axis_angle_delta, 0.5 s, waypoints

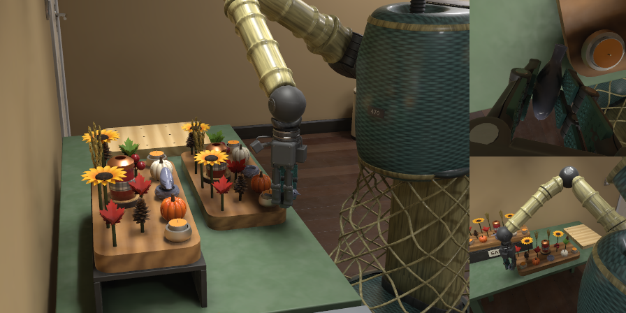R 652 101 103, 0 0 -100, -83 -55 0, 30. Camera 1636 1153 746, -58 -73 -35, -78 62 0

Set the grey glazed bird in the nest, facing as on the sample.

position: -5.0 -5.4 3.8; rotation: -0.01 0.01 1.00 33.8; gripper: 2.4
